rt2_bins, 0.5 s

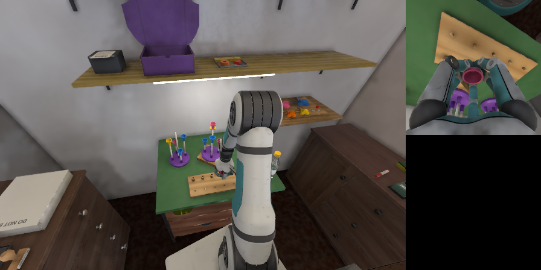R 454 -180 892, 0 0 -100, 67 74 0, 11, tips 0 -15 146, 13 -4 145, 7 10 145, -7 10 145, -14 -4 145. Base. Camera 19 150 1669, 69 -31 -66, -42 -91 0

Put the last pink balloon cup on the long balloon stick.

0 181 167 184 126 120 128 255 128 128 128 128 128 128 128 128 128 128 128 128 128 128 128 128 128 128
